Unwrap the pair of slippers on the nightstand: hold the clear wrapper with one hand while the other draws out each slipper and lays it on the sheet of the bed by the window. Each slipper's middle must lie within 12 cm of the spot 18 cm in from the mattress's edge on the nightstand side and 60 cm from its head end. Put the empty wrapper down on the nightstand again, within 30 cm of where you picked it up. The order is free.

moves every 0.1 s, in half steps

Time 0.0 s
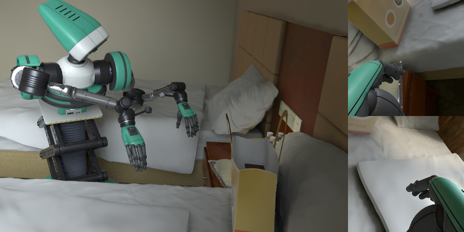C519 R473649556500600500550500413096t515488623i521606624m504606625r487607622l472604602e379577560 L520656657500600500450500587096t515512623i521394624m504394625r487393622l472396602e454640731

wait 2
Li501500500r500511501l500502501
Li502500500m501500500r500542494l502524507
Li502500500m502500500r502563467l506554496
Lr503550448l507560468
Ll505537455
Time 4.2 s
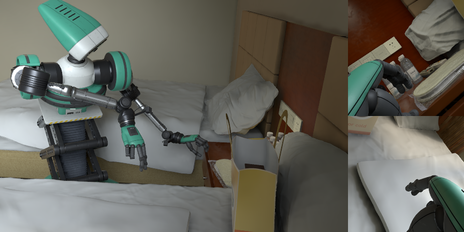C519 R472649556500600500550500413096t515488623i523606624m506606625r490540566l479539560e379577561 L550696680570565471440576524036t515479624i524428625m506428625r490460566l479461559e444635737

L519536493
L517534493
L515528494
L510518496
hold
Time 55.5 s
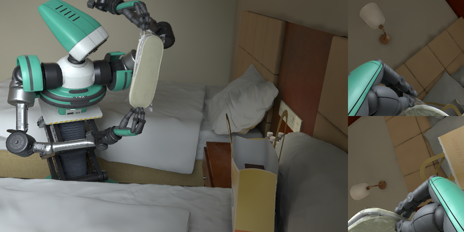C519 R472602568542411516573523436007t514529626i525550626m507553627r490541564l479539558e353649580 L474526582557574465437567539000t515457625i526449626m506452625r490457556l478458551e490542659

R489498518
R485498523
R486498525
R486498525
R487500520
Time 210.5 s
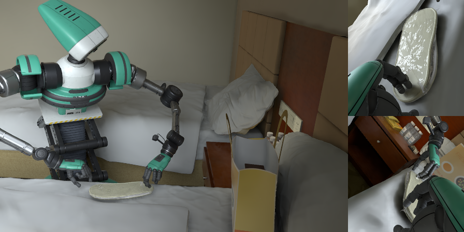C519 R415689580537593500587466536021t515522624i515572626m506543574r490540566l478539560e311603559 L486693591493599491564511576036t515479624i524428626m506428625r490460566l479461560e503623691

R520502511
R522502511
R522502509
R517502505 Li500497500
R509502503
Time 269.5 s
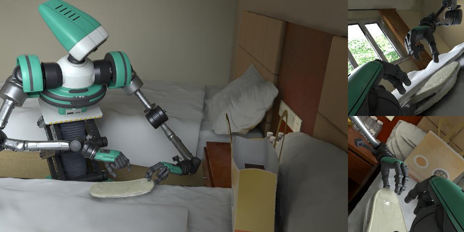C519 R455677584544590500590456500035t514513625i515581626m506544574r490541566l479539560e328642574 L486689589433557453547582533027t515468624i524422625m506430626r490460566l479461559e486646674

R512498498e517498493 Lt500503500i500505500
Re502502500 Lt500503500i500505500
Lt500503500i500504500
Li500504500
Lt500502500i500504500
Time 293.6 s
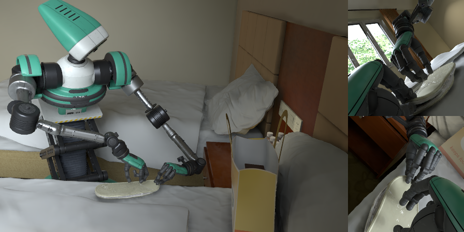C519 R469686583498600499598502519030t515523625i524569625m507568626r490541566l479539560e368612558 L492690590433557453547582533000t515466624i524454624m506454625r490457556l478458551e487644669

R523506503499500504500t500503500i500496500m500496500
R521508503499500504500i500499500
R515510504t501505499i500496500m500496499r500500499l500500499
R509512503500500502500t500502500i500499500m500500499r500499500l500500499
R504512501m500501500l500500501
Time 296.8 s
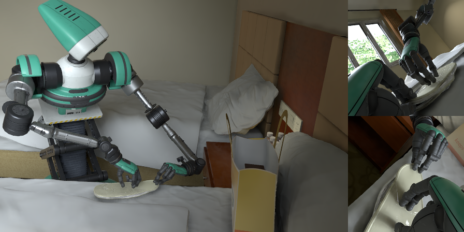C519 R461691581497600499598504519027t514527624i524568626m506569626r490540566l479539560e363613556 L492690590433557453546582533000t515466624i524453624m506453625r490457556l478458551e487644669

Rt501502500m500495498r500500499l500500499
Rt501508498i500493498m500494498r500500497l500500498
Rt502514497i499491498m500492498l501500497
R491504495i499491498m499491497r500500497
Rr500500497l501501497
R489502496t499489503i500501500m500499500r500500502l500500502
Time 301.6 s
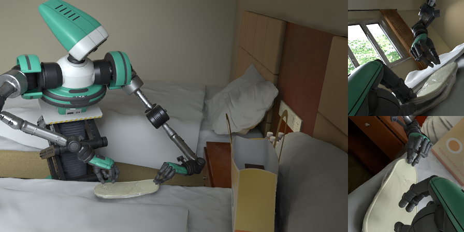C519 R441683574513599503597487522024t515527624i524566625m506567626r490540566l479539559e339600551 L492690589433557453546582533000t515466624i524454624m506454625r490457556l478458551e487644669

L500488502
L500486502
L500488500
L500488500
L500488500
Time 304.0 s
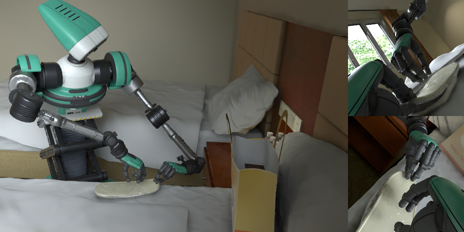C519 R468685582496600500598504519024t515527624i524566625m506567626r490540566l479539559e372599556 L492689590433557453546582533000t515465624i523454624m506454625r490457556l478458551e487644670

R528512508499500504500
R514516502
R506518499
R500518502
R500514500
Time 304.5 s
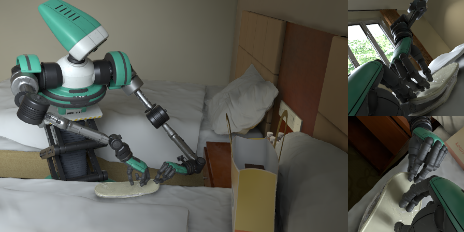C519 R471689582494600499598506519024t515527624i524566625m506567626r490540566l479539559e376602559 L492689590433557453546582533000t515465624i523454624m506454625r490457556l478458551e487644670

R500510500
R500510500
R498508500
R498506500
R494504499
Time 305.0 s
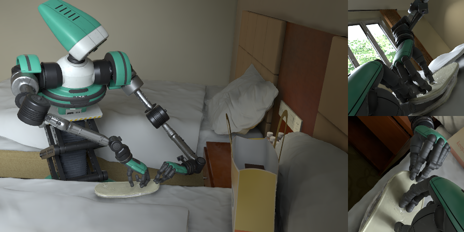C519 R471691582495600499598505519023t515527624i524566625m506566625r490540566l479539559e377603560 L492689590433557453546582533000t515465624i523454624m506454625r490457556l478458551e487644670

R487504496i500501500
R483504495
R483504497
R483504497m500500499
R481504497i500498499
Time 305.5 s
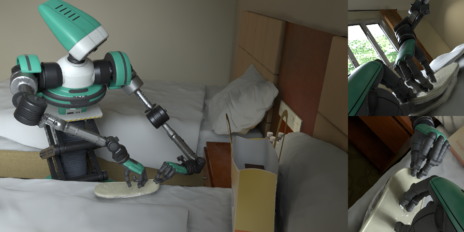C519 R467691581495600499598505519025t515528624i524568626m506567625r490540566l479539559e374603558 L492689590433557453546582533000t515465624i523454624m506454625r490457556l478458551e487644669

R481504495i500497499
R483504497t499499500i500497500m500499500
R488504498
Rt499498500i499497500m500498500
R496504499t500498500
Ri499496499m500497500
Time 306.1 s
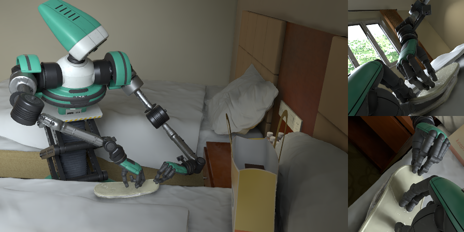C519 R465691581495600499598505519025t515527624i523567626m506567625r490540566l479539559e372603557 L492689589433557453546582533000t515465624i523454624m506454625r490457556l478458551e487644669

hold
hold
R494504499t500500501i500498500 L504500501
R490504498 L506500501502498498500
R488504498 L508498501502496498500
R490504498t501500500 L512498502502494498500m497519487
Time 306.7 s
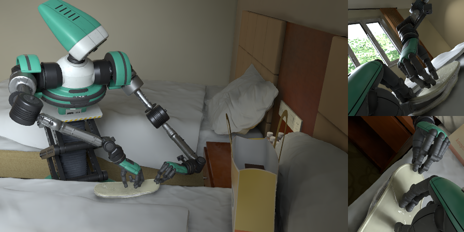C519 R464691581495600499598505519024t515527625i523566626m506567626r490540566l479539559e371602557 L493689589434558452546582534000t515465624i523453625m506454625r490457556l478458551e487644670

R490504498m500497499 L515500504
R488504498i501498499 L517500503502494498500
R487504496 L517498503502494498500
R487504496i500498499 L517498503502494498500
Rm500496499 L517498503502494498500
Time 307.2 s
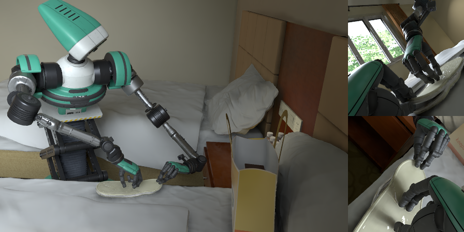C519 R462691580495600499598505519025t516528625i524567625m507568626r490540566l479539559e369602556 L495689590437559450545581537000t515465624i524453625m506454625r490457556l478458551e488644672

Rt499499500 L517500503502494498500
Rm500495498 L517500503502494498500
L517498503502494498500
L517498503501494496500
L517498503
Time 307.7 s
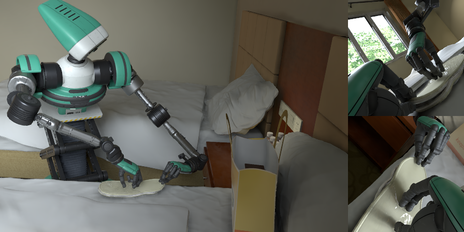C519 R462691580495600499598505519024t515528624i524567625m507567625r490540566l479539559e369602556 L498690590439560448545580540000t515465624i524453625m506454625r490457556l478458551e488644673

L517500503502496498500
Rt500498500i499497500m499495499 L515500504502496498500
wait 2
R496504499i500496499m499495498 L508498501500498498500
Ri500495499
hold
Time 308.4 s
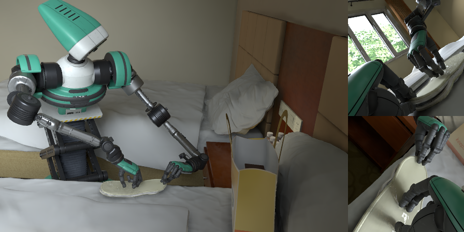C519 R462691580495600499598505519023t515528624i524567626m506566625r490540566l479539559e369602556 L500690590441561447545579541000t515465624i524453625m506453625r490457556l478458551e488644674

hold
Rt500497500
Rm500499500
Rm501503502
Rt500497501m501504502
Ri499496498
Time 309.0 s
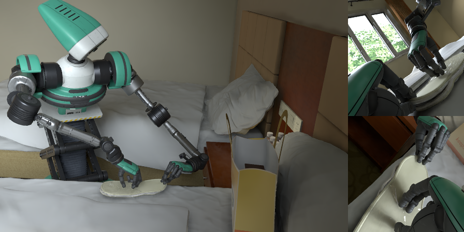C519 R462691580495600499598505519024t515527624i524567625m506565625r490540566l479539559e369602556 L500690590441561447545579541000t515465624i523453625m506454625r490457556l478458551e488644674

Rm500502500
Rm500502500
L502498502
L498498500
R498502500m500502501 L494498501
R502502500 L488498500
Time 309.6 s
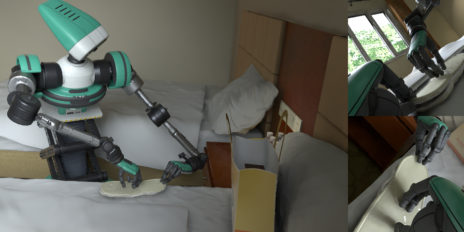C519 R462691580495600499598505519024t515526624i524566625m506566625r490540566l479539559e369602556 L499689590441561447545579541000t515465624i523453624m506454625r490457556l478458551e488644675

R504502501i499496500 L486498498
R509500503 L484500499
R509494503t500500501 L482498499
R509488503i500498500 L482500499
R507480503t501502500i500499500m500502501 L484498499
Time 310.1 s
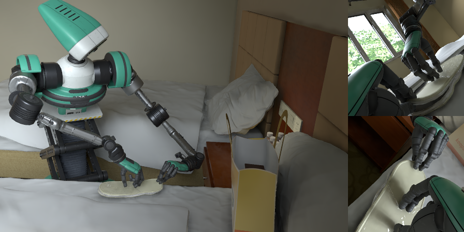C519 R464689581494600499598506519025t515525625i523563625m506567626r490540566l479539559e371602556 L495689590441561447545579541000t515465624i523454624m506454625r490457556l478458551e487646679

R504474501i501502500 L486498498
R498472500t500502499i501503500m500500499 Le503498508
R491470497m500499499 L496500499
R485472496
R479478495i500501500
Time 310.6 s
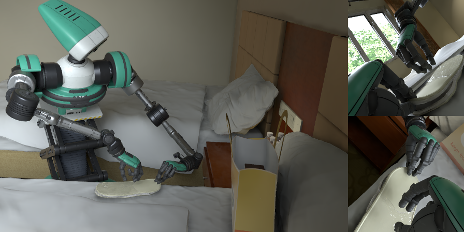C519 R463682580495600499598505519024t515528624i524566625m506567625r490540566l479539559e369598555 L493689590441561447545579541000t515465624i523453624m506454625r490457556l478458551e487646680

R481488495
R490496498
hold
hold
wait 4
R484498499501502492500t500498500i500501500m500501500
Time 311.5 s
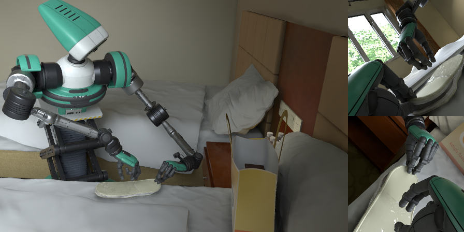C519 R461681580494600499598506519024t515528624i524566625m506567625r490540566l479539559e366597554 L493689590441561447545579541000t515465624i523453624m506454625r490457556l478458551e487646680

R465496497503504483500t500493500i500507500m500507500
R449494498506506477500t500492500i500508500m500507500
R443492497510506472500
R439492497509506468500m500502500
R435494498509508468500
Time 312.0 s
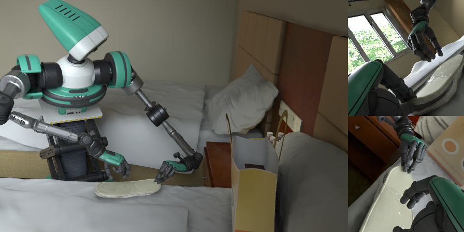C519 R449680579516599504598484514039t515520624i524574625m506574625r490540566l479539559e344602551 L493689590441561447545579541000t515465624i523453624m506454625r490457556l478458551e487646680

R435496498509508466500
R437496496509506466500
R441502497509506466500
R445506498509506466500
R449514500507506467500
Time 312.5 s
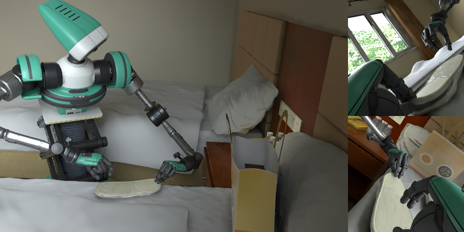C519 R434679579545589510589455506040t515519624i524574625m506574625r490540566l479539559e315615561 L493689590441561447545579541000t515465624i523453624m506454625r490457556l478458551e487646680

R453520499507504465500
R456524501505504465500
R458524501505506467500e459534551
R462524500505506469500
R469522499504506473500
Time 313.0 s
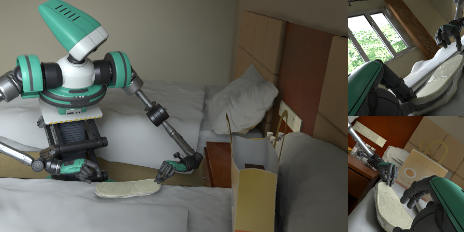C519 R424684579569571512572430500040t515519624i524574625m506574625r490540566l479539559e301625575 L493689590441561447545579541000t515465624i523453624m506454625r490457556l478458551e487646680

R480522499501504482500
R488520500500502490500
R496518501501500494500
R500514502
hold
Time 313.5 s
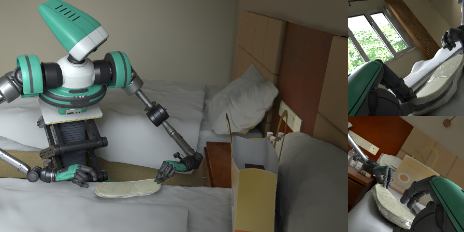C519 R421688579576564511564424498040t515519624i524574625m506574625r490540566l479539559e302629577 L493689590441561447545579541000t515465624i523453624m506454625r490457556l478458551e487646680

R500502500
hold
hold
L498486500
L498470498
L497458496
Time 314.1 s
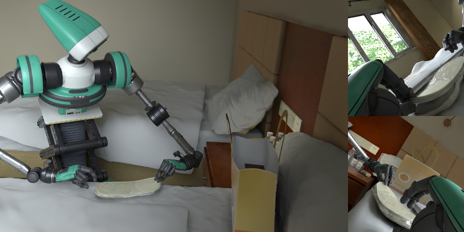C519 R421689579576564511564424498040t515519624i524574625m506574625r490540566l479539559e302629577 L493686589442561447545579542000t515465624i523453624m506454625r490457556l478458551e487645682

L497452494502502500500
L497446494502502498500
L497444496
L495444497500502500500e515484518
L497444494500502500500
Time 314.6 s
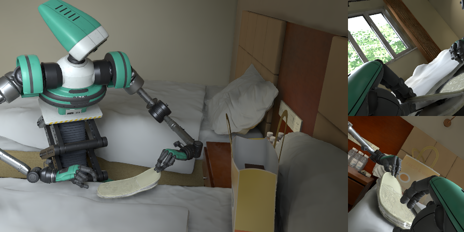C519 R421689579576564511564424498040t515519624i524574625m506574625r490540566l479539559e302629577 L492673588441563449547578542000t515465624i523453624m506454625r490457556l478458551e490642687

L497444494
L495444495502502500500
L497444494
L497448494500502498500
L497456496
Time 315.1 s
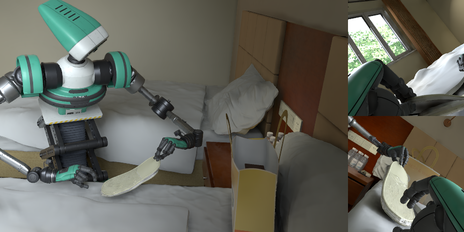C519 R421689579576564511564424498040t515519624i524574625m506574625r490540566l479539559e302629577 L491659587441564450548577542000t515465624i523453624m506454625r490457556l478458551e493639690

L498464498
L498478498
L500492500
hold
hold
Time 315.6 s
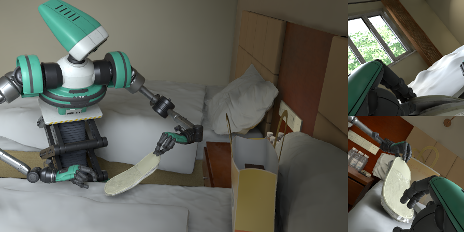C519 R421689579576564511565424498040t515519624i524574625m506574625r490540566l479539559e302629577 L491654586441564450548577541000t515465624i523453624m506454625r490457556l478458551e494638690

hold
hold
R500482502499500506500t500503500i500499500m500498500
R502464502500500512500t500506500i500496500m500495500
R502448500499500516500
R502440500499498518500t500505500i500496500m500495500 L498502500
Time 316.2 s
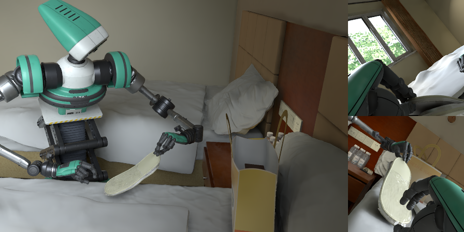C519 R421683579571569511570429499031t515524624i524571625m506570625r490540566l479539559e299625576 L491654586441564450548577541000t515465624i523453624m506454625r490457556l478458551e494638690

R506438501497498521500i500496500m500496500 L498514500e502498498
R512442502497498523500i500496500 L496528499
R525450502496498525500t500506499m500497499r500500499 L496540499500500502500
R536460500494496527500t500501500m500499500r499500500 L494550499
R549470500492496530500m500501500 L493556497498500502500
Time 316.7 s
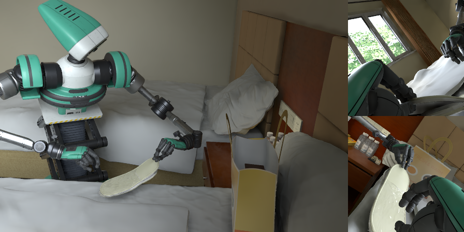C519 R425670579555583510583445502021t515530624i524567625m506565625r490540566l479539559e301614568 L490662586441563450548578541000t515465624i523453624m506454625r490457556l478458551e492640688

R555478500491496534500 L493558497
R559482501491494534500m500501500 L494558499
R559484501491494534500t500499500r501500500 L494556499
R557494501491496534500 L494552499498500502500
R553504502491496532500 L494548499e491510481
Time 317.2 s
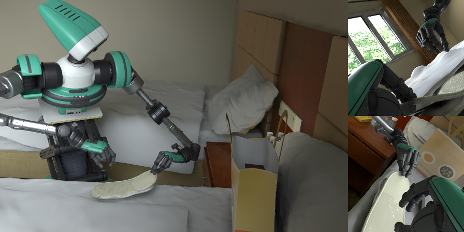C519 R439667579527596504596473509024t515527624i524566625m506567625r490540566l479539559e325603554 L488677585440562449547579540000t515465624i523453624m506454625r490457556l478458551e488645683

R547520501492494530500 L494542499
R543534501494494525500 L494536499
R539544502495496523500 L494530499
R535548503497496523500 L494526499
R529544502497496519500 L494522499
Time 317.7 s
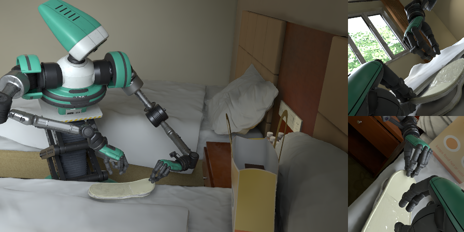C519 R449676579503600501599497514024t515527624i524566625m506567625r490540566l479539559e348600551 L487686585440561449546579540000t515465624i523453624m506454625r490457556l478458551e486647679

R523534503498498514500 L496518501
R514518502499500508500 L498510500
hold
hold
hold
